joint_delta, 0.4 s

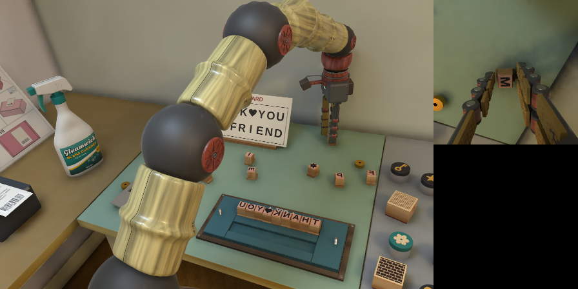R joints 30 42 17 57 0 64 54, 688 -374 38, -1 0 -100, 99 10 -1, 32. Torso joints 135. Base. Camera -248 -199 675, 81 14 -57, 10 -99 -11

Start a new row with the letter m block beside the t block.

R501500500500500501499487 B500500500
